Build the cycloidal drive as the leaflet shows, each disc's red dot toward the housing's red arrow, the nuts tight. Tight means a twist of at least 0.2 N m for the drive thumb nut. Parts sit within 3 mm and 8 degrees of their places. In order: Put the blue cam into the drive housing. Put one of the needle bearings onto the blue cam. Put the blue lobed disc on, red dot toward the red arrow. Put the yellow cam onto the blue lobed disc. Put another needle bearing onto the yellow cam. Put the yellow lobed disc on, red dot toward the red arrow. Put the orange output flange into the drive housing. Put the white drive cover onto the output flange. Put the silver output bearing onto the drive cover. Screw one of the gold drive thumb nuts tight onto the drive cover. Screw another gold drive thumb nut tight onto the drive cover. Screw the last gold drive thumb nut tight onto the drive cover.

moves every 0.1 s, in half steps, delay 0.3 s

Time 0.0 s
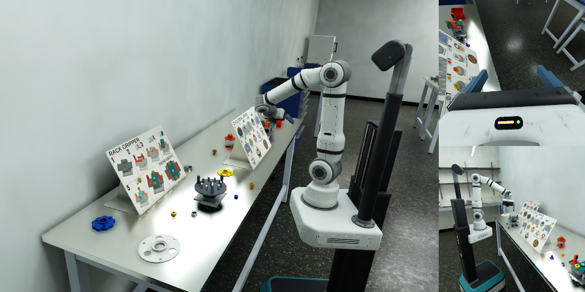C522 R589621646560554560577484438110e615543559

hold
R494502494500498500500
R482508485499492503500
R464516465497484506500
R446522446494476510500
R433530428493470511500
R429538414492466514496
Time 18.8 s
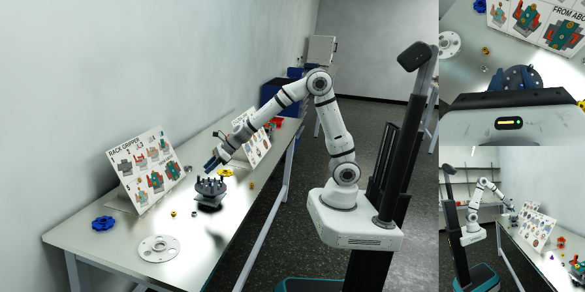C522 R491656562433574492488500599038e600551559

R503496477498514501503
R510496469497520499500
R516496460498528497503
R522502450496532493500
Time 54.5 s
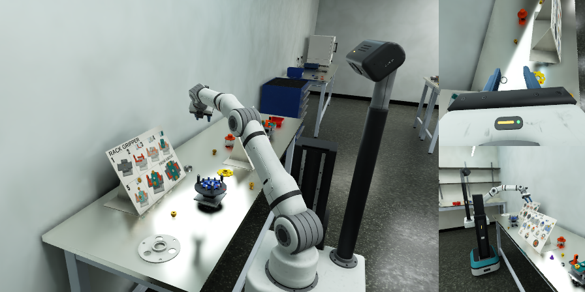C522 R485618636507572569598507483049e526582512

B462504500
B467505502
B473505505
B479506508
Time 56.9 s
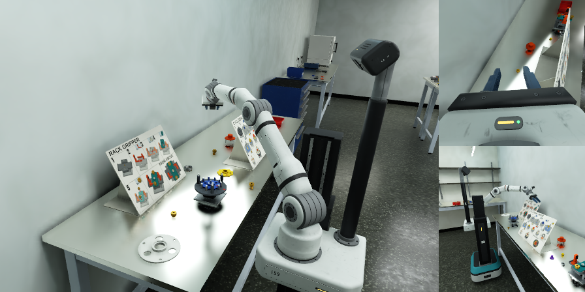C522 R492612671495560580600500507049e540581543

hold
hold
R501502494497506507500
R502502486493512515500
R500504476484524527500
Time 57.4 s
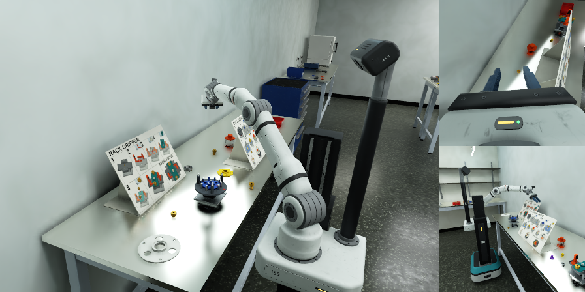C522 R492612672494560580600500508049e540581543

R500506465476534537497
R497508458473538541500
R496506456474538539500
R496504466481530530497
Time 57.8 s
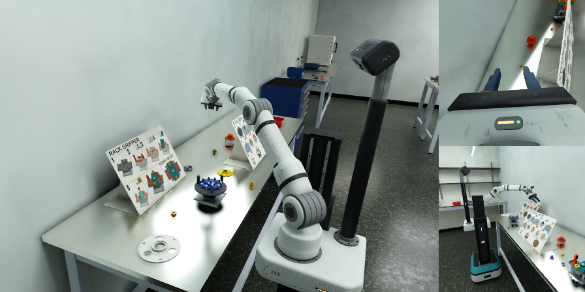C522 R492613668495565576599515494049e540580542

R496502478487520518500
R498502488491510508500
hold
hold
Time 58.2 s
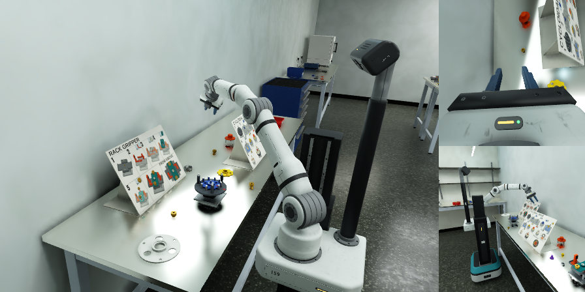C522 R491614660494575566588535467043e540578541

R500498500
hold
hold
hold
B498500500
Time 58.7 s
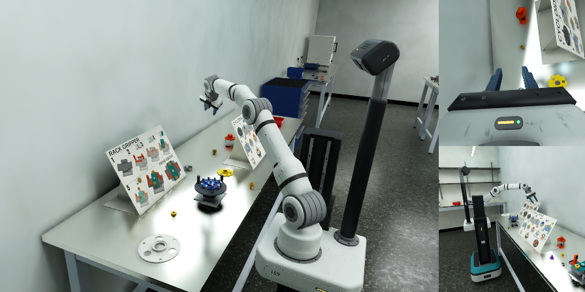C522 R491614659495577564586536464043e540579541

B495500500
B492500500
B489500500
B486500500
B484500500
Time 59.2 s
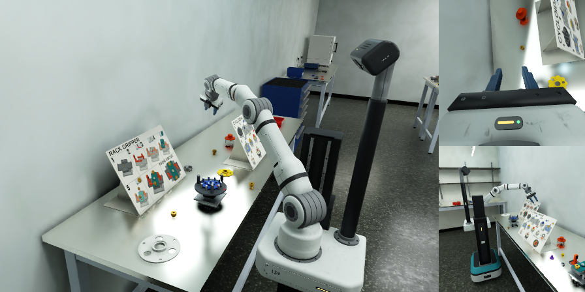C522 R491614660495577564586536464043e540579542

B482500500
B479500500
B476500499
B474500499
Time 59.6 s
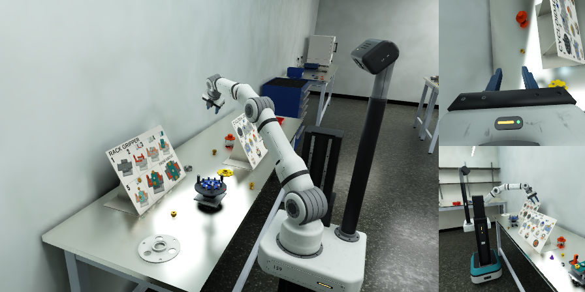C522 R494614666495577564586536464043e542579547

B471500499
B469500499
B467500499
B465500499
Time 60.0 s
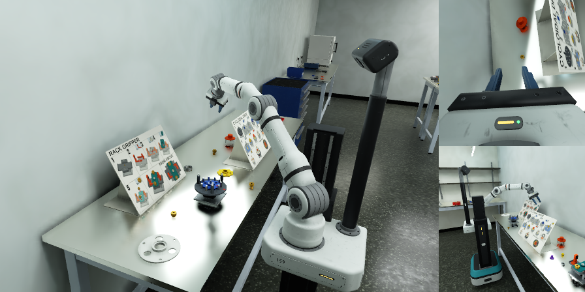C522 R499614675495577564586536464043e547579556

B463500500
B461500500
B459500500
B457500500
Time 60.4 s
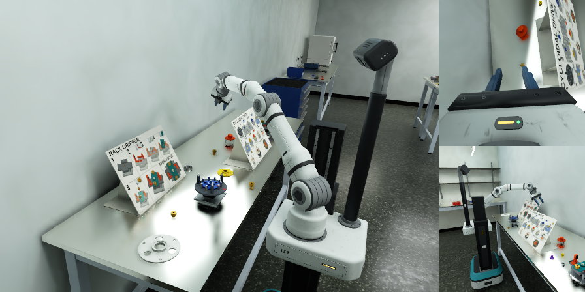C522 R505614689495577564586536464043e553579569

B456500499
B455500499
B454500499
B452500500
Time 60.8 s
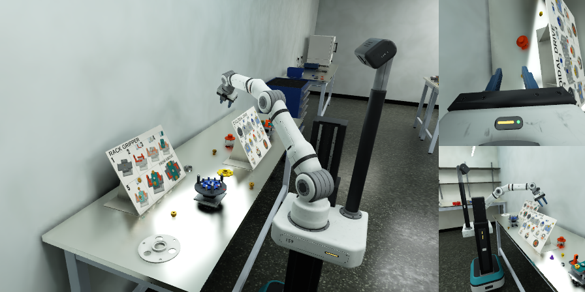C522 R513614705495577564586536464043e560579584

B451500499
B451500499
B451500499
B450501500
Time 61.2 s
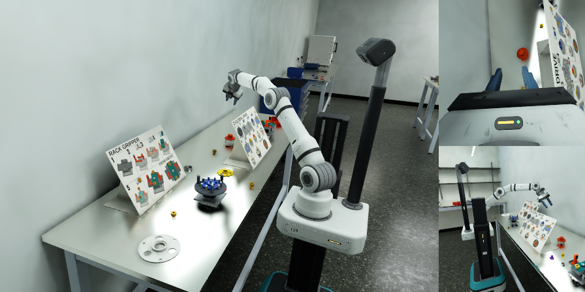C522 R521614723495577564586536464043e569579602

B449501500
B449501501
B449501501
B449501502
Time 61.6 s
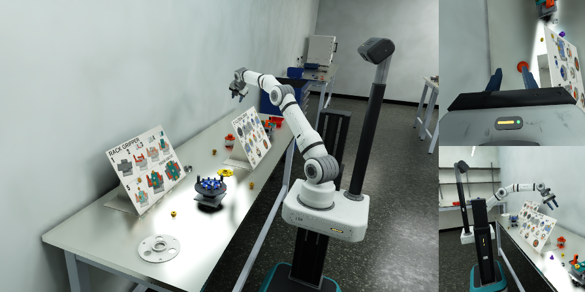C522 R531614742495577564586536463043e578579621

B449501502
B450501502
B451501502
B451500502
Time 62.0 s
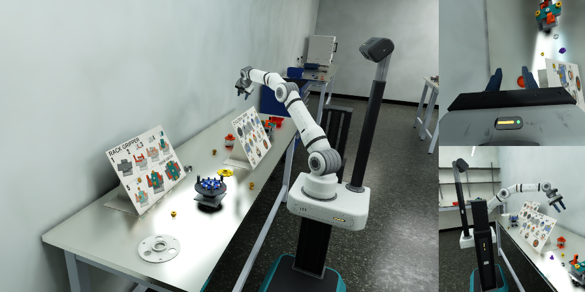C522 R541614762495577564586536463043e588579641

B452500502
B453500502
B454500501
B456500501
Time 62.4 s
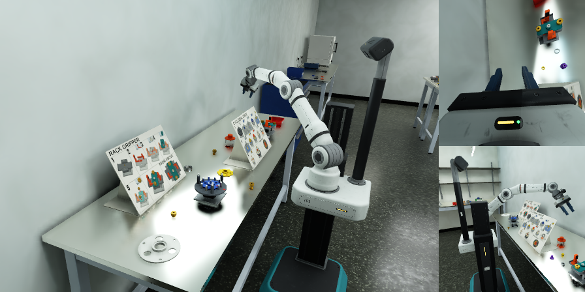C522 R551614781495577564586536463043e597579660

B457500501
B458500501
B460500501
B462500501
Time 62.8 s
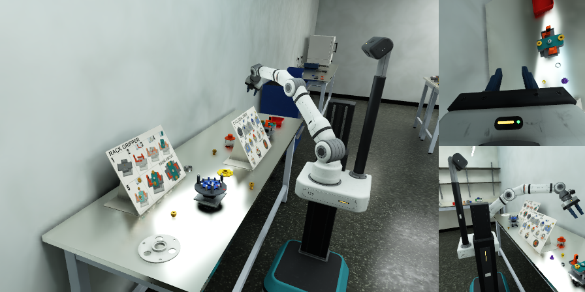C522 R559614798495577564586536463043e605579678

B464500501
B466500501
B468500500
B471500500
